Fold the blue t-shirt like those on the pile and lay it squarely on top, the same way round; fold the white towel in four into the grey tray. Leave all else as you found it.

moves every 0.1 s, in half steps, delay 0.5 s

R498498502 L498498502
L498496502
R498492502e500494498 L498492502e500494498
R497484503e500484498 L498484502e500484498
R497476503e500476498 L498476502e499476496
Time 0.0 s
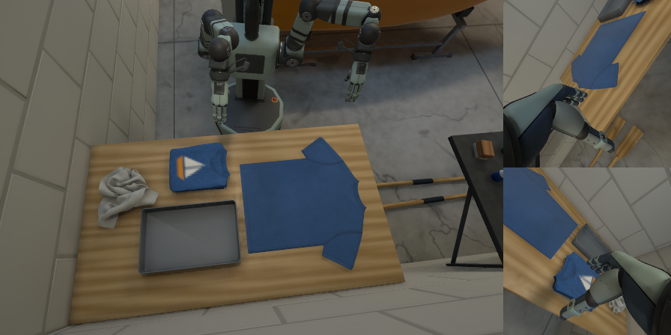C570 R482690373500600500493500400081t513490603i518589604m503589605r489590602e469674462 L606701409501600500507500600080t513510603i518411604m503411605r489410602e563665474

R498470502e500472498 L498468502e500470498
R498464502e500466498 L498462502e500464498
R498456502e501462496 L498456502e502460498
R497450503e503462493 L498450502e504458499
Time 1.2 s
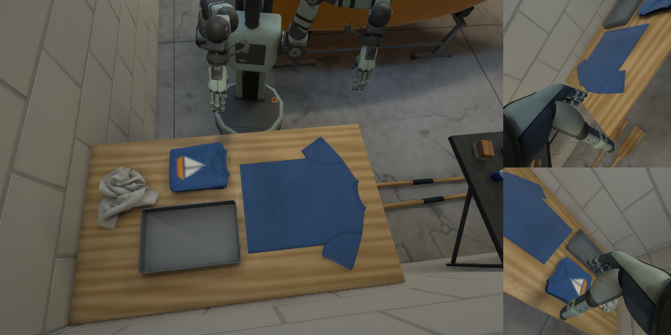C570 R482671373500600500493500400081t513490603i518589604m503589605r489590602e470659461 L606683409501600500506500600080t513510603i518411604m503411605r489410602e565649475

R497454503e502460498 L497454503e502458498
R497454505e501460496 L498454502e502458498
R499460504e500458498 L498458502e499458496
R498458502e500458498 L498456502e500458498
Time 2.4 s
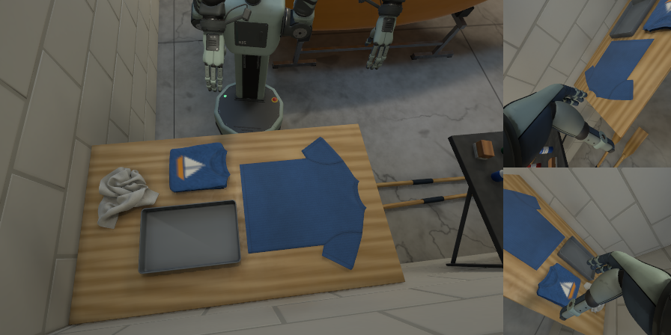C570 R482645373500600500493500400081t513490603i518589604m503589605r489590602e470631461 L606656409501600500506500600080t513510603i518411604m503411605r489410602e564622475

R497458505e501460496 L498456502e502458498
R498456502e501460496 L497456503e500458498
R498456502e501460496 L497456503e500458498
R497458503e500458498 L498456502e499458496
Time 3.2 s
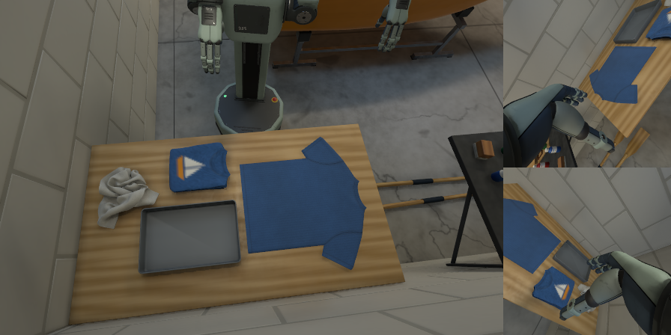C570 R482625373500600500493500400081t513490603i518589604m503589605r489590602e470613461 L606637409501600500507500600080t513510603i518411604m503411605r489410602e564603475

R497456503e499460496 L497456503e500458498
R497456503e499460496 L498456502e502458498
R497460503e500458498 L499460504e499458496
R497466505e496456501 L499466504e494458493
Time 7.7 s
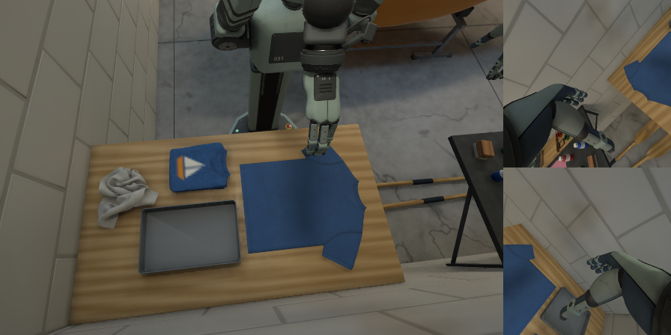C570 R534602306500600500510500401081t513490603i518589604m503589605r489590602e506586390 L649614363501600500489500599080t513510603i518411604m503411605r489410602e596577420

L492560448503496512500e516510472
L489576441504496516500e520514463
L483594436506494517500e521516458
L477610435510492516500e523520456
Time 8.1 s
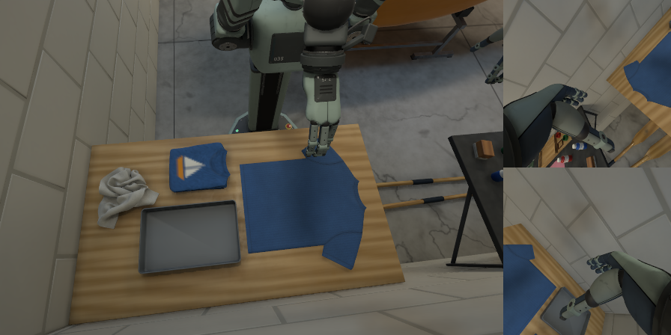C570 R535602305500600500510500401081t513490603i518589604m503589605r489590602e506586390 L649616360499600500489499599080t513510603i518411604m503411605r489410602e597578418

L468626442512490516500e524524451
L460638450514490515500e525528449
L453650455514488515500e529534446
L446656461511484514500e531540446
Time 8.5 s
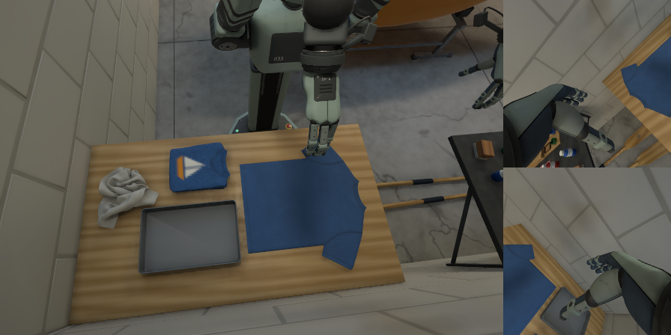C570 R534602305500600500510500401081t513490603i518589604m503589605r489590602e506586390 L648626351491600502486497599080t513510603i518411604m503411605r489410602e600580412

L440660471510480510500e533544445
L435660484512480506500e533548445
L427658504513482501500e533554447
L423650524512484497500e532558452
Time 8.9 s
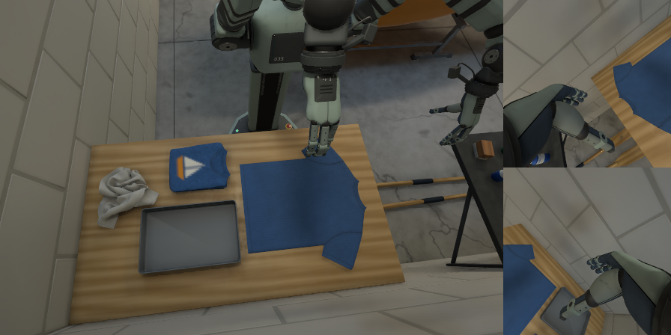C570 R534602305500600500510500401081t513490603i518589604m503589605r489590602e506586390 L642655336477597511481485597080t513510603i518411604m503411605r489410602e605584402

L421638539513488495500e532562454
L419620551512494491500e531564458
L424600561509500488500e531564464
L426582564507504486500e530564469
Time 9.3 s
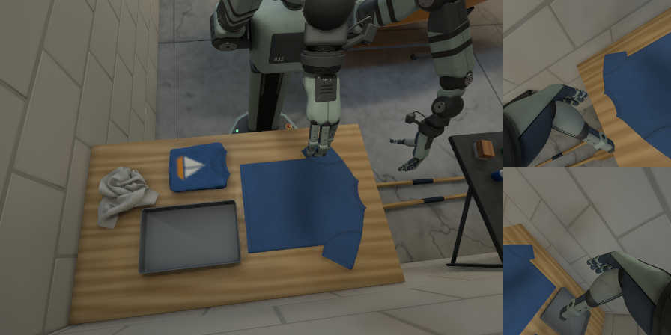C570 R535602305500600500510500401081t513490603i518589604m503589605r489590602e506586391 L629690329467593516470474592080t513510603i518411604m503410605r489410602e612593391

L432560563505508487500e527564473
L439540557501512485500e526562480
L446524549497516486500e525560484
L454510541493518487500e524558488
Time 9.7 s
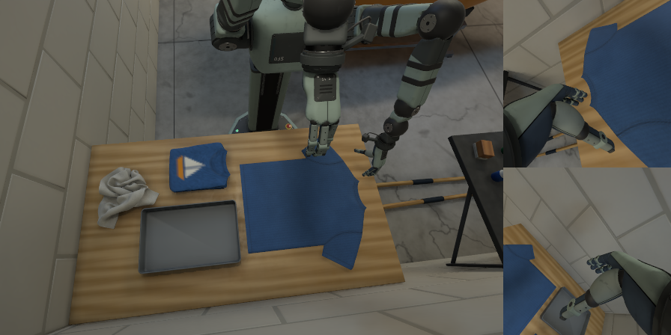C570 R534602305500600500510500401081t513490603i518589604m503589605r489590602e506586391 L613720336468592522462466586080t513510603i518411604m503410605r489410602e619606382

L462498531489518488500e523554493
L468490522485518489500e519548496
L474482512484518491500e520546499
L479476505482516492500e521544501
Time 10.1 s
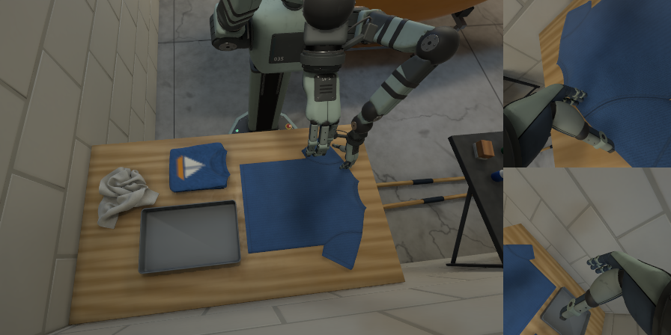C570 R534602305500600500510500401081t513490603i518589604m503589605r489590602e506586391 L599735349479594527463467587080t513510603i518411604m503410605r489410602e626619377

L484474500482514494500e517538502
L487476497482514494500e515532505
L491476496483512496500e513530503
L493478495485510495500e512522506
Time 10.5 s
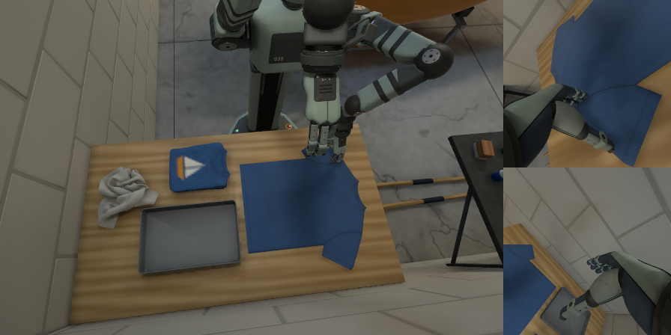C570 R534602305500600500510500401081t513490603i518589604m503589605r489590602e506586391 L591735355490597522473476593080t513510603i518411604m503410605r489410602e631630375

L495480495489508496500e509516504
L495486497491506498500e507512503
L496490501e504508501
hold
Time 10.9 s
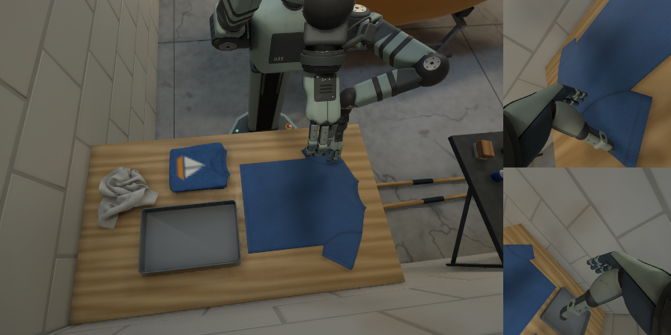C570 R534602305500600500510500401081t513490603i518589604m503589605r489590602e506586391 L588731355496599512482488598080t513510603i518411604m503410605r489410602e634638376

hold
hold
hold
hold
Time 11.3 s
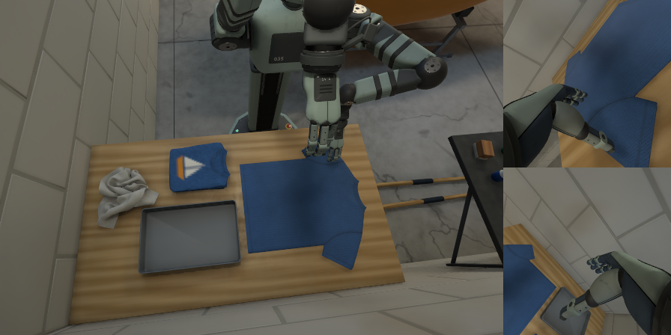C570 R534602305500600500510500401081t513490603i518589604m503589605r489590602e506586391 L587727353500600501489499599080t513510603i518411604m503410605r489410602e636642376

L497498503
hold
L497498503
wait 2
R486542511r500498500 L497500505t500499500r500502500
R476584522t500506502i500497501m500498500r500495500 L497502507t500494502i500503501m500502500r500504500e490492492
R472600529t500501500i500499500m500499500r500499500 L496502509t500499500i500501500m500501500r500501500e488486492
R472600529t500504501i500496501m500495500r500497500 L494500510t500497501i500504501m500505500r500503500e488488492
R473602527t500504500i500495500m500495500r500496500 L496502509t500493502m500502501e490492494
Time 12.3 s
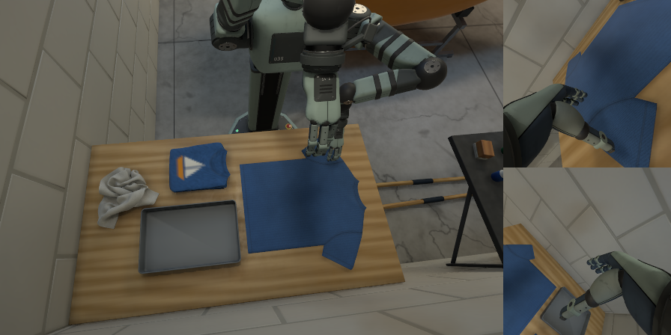C570 R534602305500600500510500401081t513490603i518589604m503589605r489590602e506586391 L587726353500600500489499599080t513510603i518411604m503410605r489410602e636642376

R477600526t500505500i500494500m500495500 L500504508t500486502i500505502m500503501r500504500e490496492
R477602526t500505500i500495500m500495500r500495500 L502504508t500498500i500503500m500502500r500502500e495500495
R475602526t500508501i500496501m500497500r500495500 L500504508t500502500m500500499r500504500
R473602527t500518501i500490501m500493500 L498504509t500494501i500506501m500503500
